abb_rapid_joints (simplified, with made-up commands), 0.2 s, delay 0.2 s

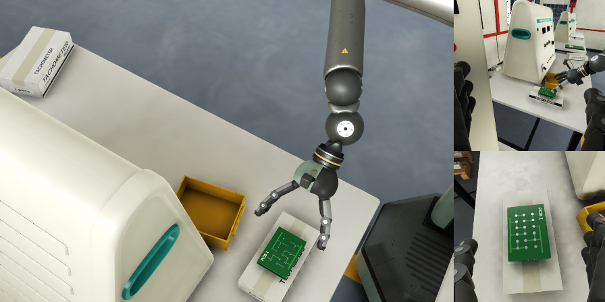R joints 76 96 -97 126 -27 -29 -167, 511 -441 846, 70 -2 -71, -3 -100 0, 126, tips 0 -72 146, 23 72 147, 0 72 147, -23 72 147. L joints 29 33 -7 130 -60 -2 162, 504 20 1113, 37 -93 -7, -93 -37 -2, 126, tips 0 76 145, 23 -74 147, 0 -74 147, -23 -74 147. Torso joints 649. Camera 987 -334 1755, -50 -29 -81, -54 84 3
T_ROB_R: MoveAbsJ [75.6,96.3,-97.4,126.3,-26.9,-28.8,-166.7], v10, fine, tool0;
T_ROB_R: g_MoveTo 126.1;
T_ROB_R: Set_thumb [0.0,-72.4,145.9];
T_ROB_R: Set_index [23.0,72.1,147.1];
T_ROB_R: Set_middle [0.0,72.1,147.1];
T_ROB_R: Set_ring [-23.0,72.1,147.1];
T_ROB_L: MoveAbsJ [29.0,32.7,-7.5,130.0,-59.8,-2.0,161.9], v10, fine, tool0;
T_ROB_L: g_MoveTo 126.1;
T_ROB_L: Set_thumb [0.0,75.8,144.9];
T_ROB_L: Set_index [23.0,-74.1,146.5];
T_ROB_L: Set_middle [0.0,-74.1,146.5];
T_ROB_L: Set_ring [-23.0,-74.1,146.5];
Set_torso [648.8];

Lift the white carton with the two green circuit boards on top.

T_ROB_R: MoveAbsJ [69.4,87.3,-101.5,116.9,-15.0,-29.9,-171.9], v200, fine, tool0;
T_ROB_R: g_MoveTo 124.6;
T_ROB_R: Set_thumb [0.0,-69.7,146.7];
T_ROB_R: Set_index [23.0,70.8,147.7];
T_ROB_R: Set_middle [0.0,70.8,147.7];
T_ROB_R: Set_ring [-23.0,70.8,147.7];
T_ROB_L: MoveAbsJ [28.9,32.7,-7.4,130.1,-59.8,-2.0,161.9], v10, fine, tool0;
